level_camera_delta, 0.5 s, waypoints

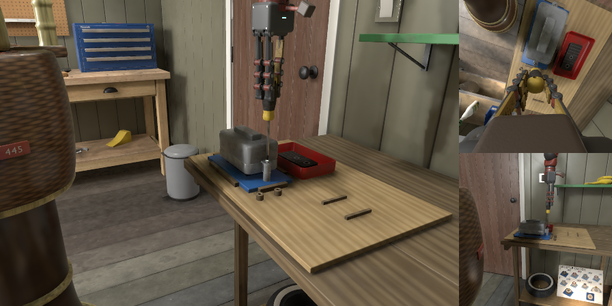R 92 124 755, 0 100 1, 67 0 74, 31. Base. Camera 377, 0 34 94, 100 0 0

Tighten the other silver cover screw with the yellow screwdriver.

R500504500499624501491 B500500500
